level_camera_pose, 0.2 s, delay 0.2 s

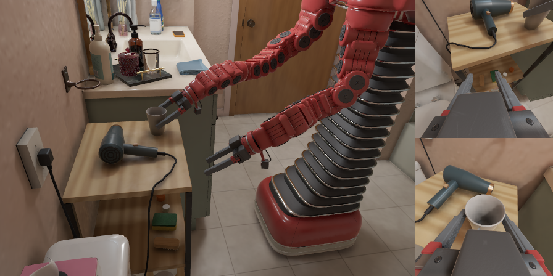R -168 517 936, -78 50 -37, -43 0 90, 80. L 30 556 726, -79 62 6, 8 0 100, 52. Camera 1370, 2 53 85, 100 -4 0
R458629484422550463457500590080 L508639431421562506508500600052

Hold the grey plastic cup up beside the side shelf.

R458629484422550463457500590076 L508639431421561506508500600052
